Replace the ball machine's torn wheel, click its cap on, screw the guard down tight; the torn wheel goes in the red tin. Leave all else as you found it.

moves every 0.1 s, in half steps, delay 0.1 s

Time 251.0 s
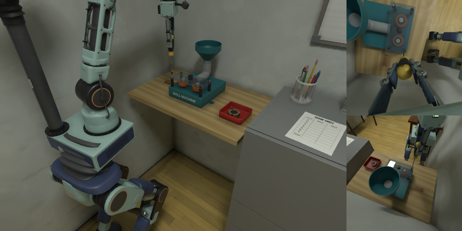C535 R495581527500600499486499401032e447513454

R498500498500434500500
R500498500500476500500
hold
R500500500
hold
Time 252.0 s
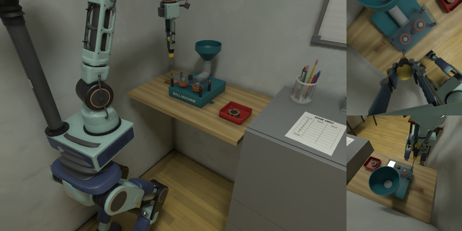C535 R495584526500600500538500407032e447513452

R500506502500592500500
R500506502500612500500
R500506502500616500500
R500506502500618500500
R500506502500618500500
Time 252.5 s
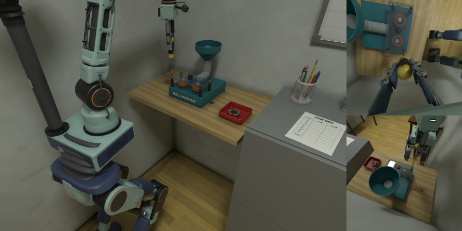C535 R495584527500600500462500407032e446513453

R500506502500618500500
R497508504500618498500
R500508502500618500500
R502508502500618500500
R500508500502618500500
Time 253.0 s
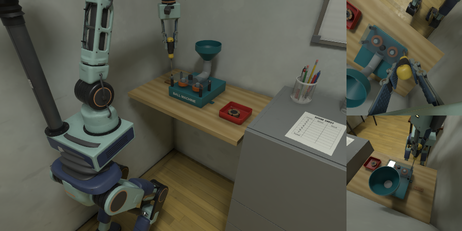C535 R494584527501600500400501491032e444513455

R502508502500616500500
R502508502500616500500
R502508502500618500500
R502508500500618500500
R502508500500618500500
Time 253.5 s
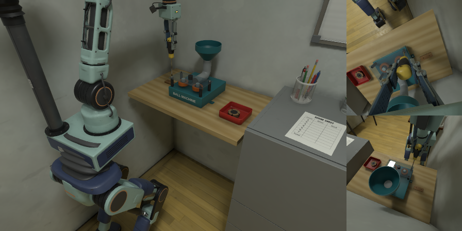C535 R495584527500600500445500584032e443513456

R502508500500618500500
R502508500500616500500e500500498
R500508500500616500500
R500508500500618500500
R500508498500616500500
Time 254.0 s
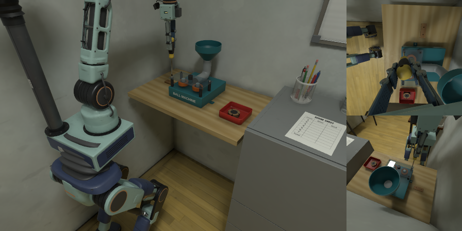C535 R495584527500600500549500587032e443513457

R500506498500610500500
R500494500500570500500
R500482500500518500500
R500482500500456500500
R498492500500410500500
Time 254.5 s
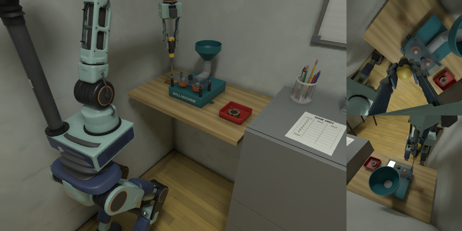C535 R495583527500600500594500533032e441513457

R498500502500388500500
R498500502500386500500
R500500502500384500500
R500500500500384500500
R499500504498384502500
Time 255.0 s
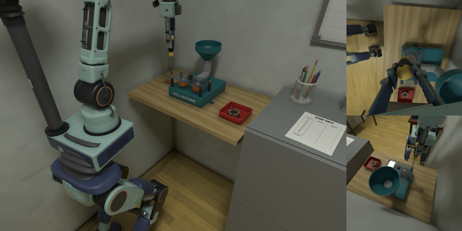C535 R495582527500600500525500597032e442513456

R499500504498384502500
R498500500500384500500
R499498496502384500500
R498498500500384500500
R498500502498384500500
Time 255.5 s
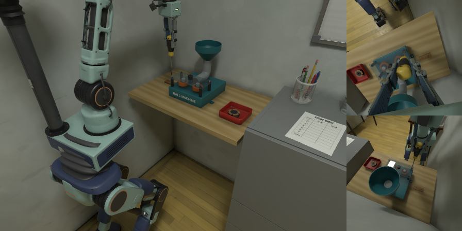C535 R495582527500600500426500568032e444513455

R496500501498384500500
R500500498500384502500
R502500498500384502500
R500500498500386500500
R498498498500384500500
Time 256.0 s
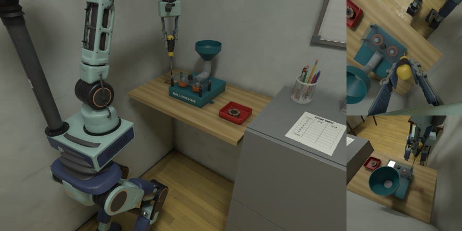C535 R495582527500600500406500466032e445513454

R500500498500384500500
R502500498500386500500
R500500498500384500500
R500498498500384500500
R502500498500390500500
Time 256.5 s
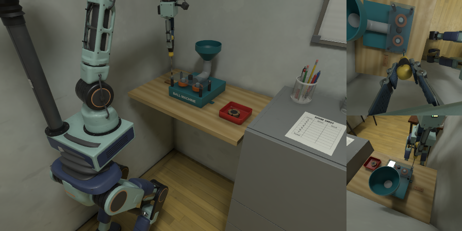C535 R495582527500600500486500401032e446513453

R500500498500430500500
R500500500
R500498502500496500500
hold
hold
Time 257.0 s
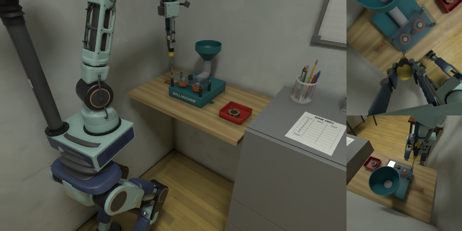C535 R495582526500600500537500407032e447513452

R500506500500500502500
R500512498
R502516498
R500514500500508500500
R500510500500548500500
